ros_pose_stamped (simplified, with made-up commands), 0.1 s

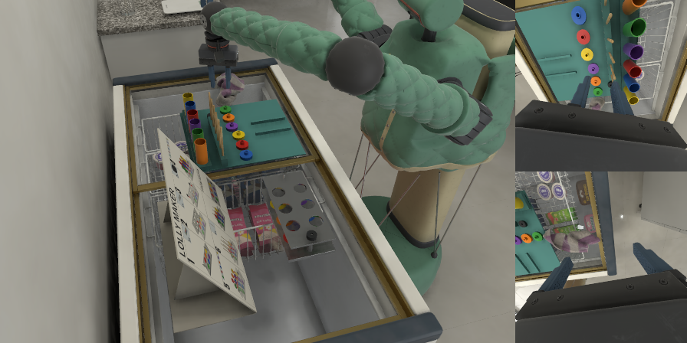R 631 -555 273, 0 0 -100, 0 -100 0, 110. L 698 -129 209, 0 0 -100, 91 -42 0, 37. Base. Camera 967 1026 906, -24 -70 -67, -95 32 0
right_pose: {position: {x: 0.6315, y: -0.5554, z: 0.2730}, orientation: {x: -1.000, y: 0.000, z: 0.001, w: 0.001}}
right_gripper: {position: 0.1100}
left_pose: {position: {x: 0.6978, y: -0.1293, z: 0.2088}, orientation: {x: -0.843, y: -0.537, z: -0.001, w: 0.002}}
left_gripper: {position: 0.0367}
base: {forward: 0.0000, left: 0.0000, turn_left: 0.000}

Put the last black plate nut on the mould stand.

right_pose: {position: {x: 0.6317, y: -0.5555, z: 0.2727}, orientation: {x: -1.000, y: 0.000, z: 0.001, w: 0.000}}
left_pose: {position: {x: 0.7064, y: -0.1844, z: 0.1954}, orientation: {x: -0.805, y: -0.593, z: 0.001, w: 0.000}}
